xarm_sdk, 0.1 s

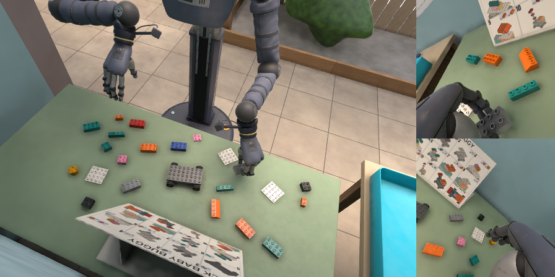R 470 -117 270, 0 0 -100, 100 0 0, 96, tips 15 -12 123, 21 106 124, 4 106 125, -13 107 122, -28 104 102. L 523 341 62, 0 0 -100, -83 -56 0, 26, tips 16 -25 124, 23 -66 125, 7 -65 126, -10 -41 58, -22 -41 53. Base. Camera 1028 289 883, -58 -11 -81, -29 96 8
right.set_servo_cartesian([469.9, -116.7, 270.2, -180.0, 0.0, 90.0])
right.set_gripper_position(850)
right.move_thumb(14.9, -12.0, 123.1)
right.move_index(21.1, 105.6, 124.2)
right.move_middle(3.9, 106.3, 125.3)
right.move_ring(-12.6, 106.7, 121.6)
right.move_little(-28.2, 104.3, 102.2)
left.set_servo_cartesian([523.0, 341.0, 62.3, -179.9, 0.0, -55.9])
left.set_gripper_position(233)
left.move_thumb(15.7, -24.6, 124.3)
left.move_index(23.5, -66.3, 125.2)
left.move_middle(6.7, -65.4, 125.6)
left.move_ring(-9.8, -40.8, 57.7)
left.move_little(-21.7, -41.0, 52.9)
base.move(0.0, 0.0, 0.0)

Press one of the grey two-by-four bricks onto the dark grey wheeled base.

right.set_servo_cartesian([469.8, -116.8, 270.4, -180.0, 0.0, 90.0])
left.set_servo_cartesian([530.5, 322.1, 66.7, -179.9, 0.1, -65.3])
left.set_gripper_position(102)
left.move_thumb(16.8, -45.0, 119.0)
left.move_index(22.9, -57.3, 122.4)
left.move_middle(6.1, -54.3, 121.4)
left.move_ring(-9.9, -41.3, 56.6)
left.move_little(-21.7, -41.9, 51.0)
